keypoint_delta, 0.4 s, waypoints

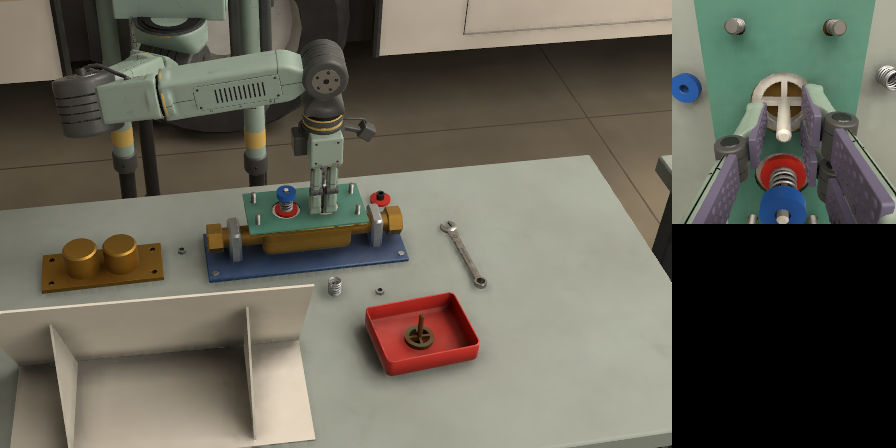R 5 1017 1265, 0 100 0, 20 0 -98, 24. Base. Camera 1130, 2 65 76, 100 -3 0

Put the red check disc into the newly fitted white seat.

R503451504 B500500500
